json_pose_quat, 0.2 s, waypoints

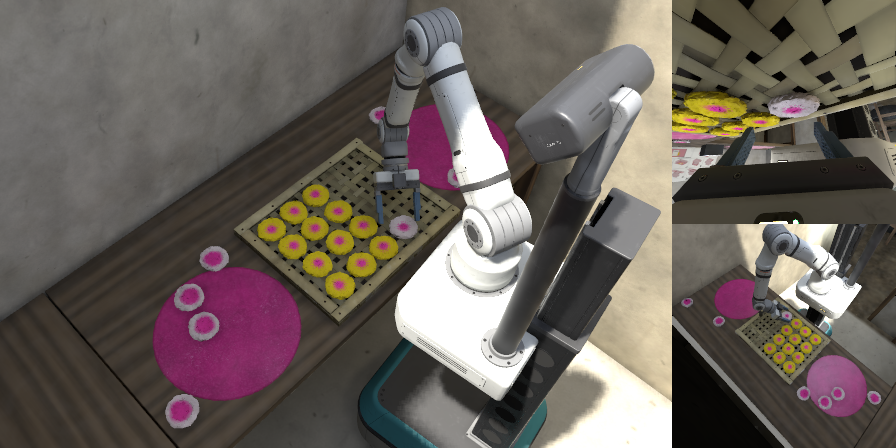R 318 -55 67, -53 55 -64, -70 -71 -3, 84. Base. Camera -155 822 1360, 36 -47 -80, -79 -62 1
{"arm": {"position": [0.318, -0.055, 0.067], "rotation": [0.174, -0.841, 0.336, 0.386], "gripper": 0.084}, "base": [0.000, 0.000, 0.000]}

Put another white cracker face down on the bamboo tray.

{"arm": {"position": [0.332, -0.037, 0.077], "rotation": [0.141, -0.883, 0.289, 0.343], "gripper": 0.090}}
